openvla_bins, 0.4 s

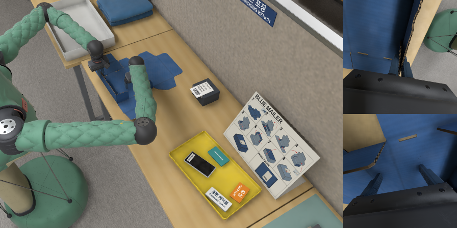R -217 -182 1906, -14 41 90, -85 41 -33, 100. L -412 -229 1894, -1 61 79, -85 42 -33, 9. Base. Camera 1421, 1 -61 -79

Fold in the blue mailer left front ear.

128 128 128 128 128 128 232 129 128 128 127 126 128 55 128 128 128
